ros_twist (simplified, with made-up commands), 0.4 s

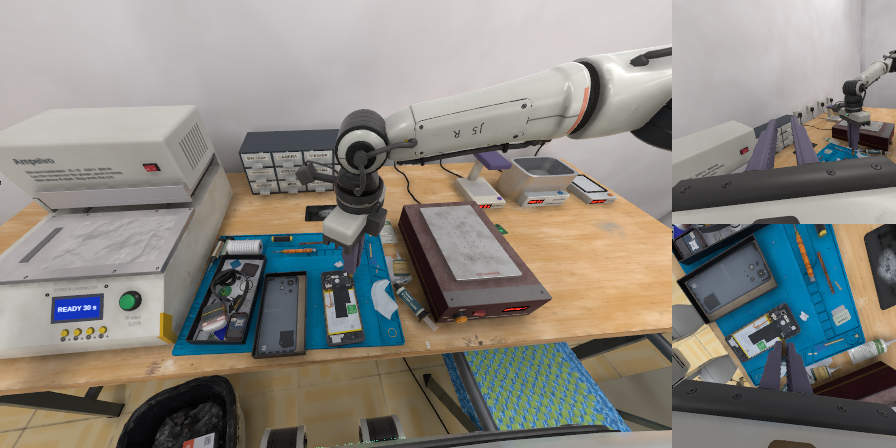R 408 -62 95, 0 0 -100, 81 -58 0, 9. L 377 345 354, 73 -68 1, -68 -73 0, 24. Base. Head -5 46. Camera 150 -7 480, 70 -6 -72, -9 -100 0

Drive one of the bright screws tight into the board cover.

right_twist: {linear: {x: 0.001, y: 0.000, z: -0.002}, angular: {x: 0.00, y: 0.00, z: 2.23}}
right_gripper: {position: 0.000}
left_twist: {linear: {x: 0.000, y: 0.000, z: 0.000}, angular: {x: 0.00, y: 0.00, z: 0.00}}
left_gripper: {position: 0.024}
cmd_vel: {linear: {x: 0.000, y: 0.000}, angular: {z: 0.000}}
head: {pan: 0.00, tilt: 0.00}
